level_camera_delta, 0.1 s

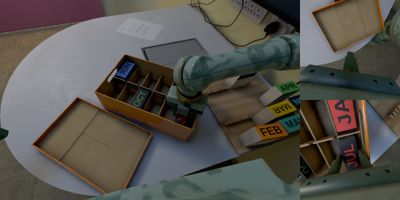R 120 441 219, 8 100 -3, 91 -9 -40, 49. L -367 320 107, 25 97 -3, 45 -14 -88, 0. Base. Head -11 57. Camera 544, 0 84 54, 100 0 0

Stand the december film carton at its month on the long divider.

R499485500500500500499 L500500500
